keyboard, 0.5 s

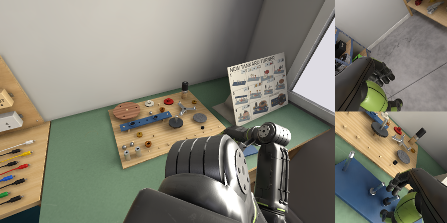R 248 549 425, -2 100 7, -43 -7 90, 37, tips 15 20 124, 24 73 125, 6 73 126, -10 41 64, -22 40 59. L -374 309 -515, -1 100 0, 91 1 42, 41, tips 15 -19 124, 21 -75 125, 4 -75 125, -13 -75 121, -28 -76 109. Base. Head -70 40. Camera 593, 0 64 77, 100 0 0

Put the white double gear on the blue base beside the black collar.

R> a13 r52 w36 e1 L> s1 x1
